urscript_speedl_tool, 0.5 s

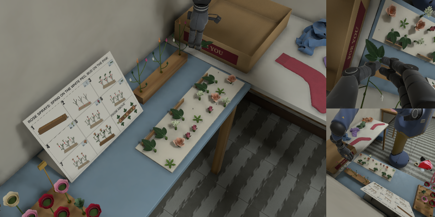R 142 1016 1161, -2 100 -2, -31 -2 -95, 0, tips 0 -11 176, 15 11 178, -15 6 177. Base. Camera 1183, 0 78 62, 100 0 0

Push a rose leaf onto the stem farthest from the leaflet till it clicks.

speedl(in_tool([-0.005, -0.020, -0.007, 0.01, -0.01, 0.16]), a=5)
rq_move(254)
set_thumb([0.000, 0.000, 0.000])
set_index([0.000, 0.000, 0.000])
set_middle([0.000, 0.000, 0.000])
set_base([0.000, 0.000, 0.000])
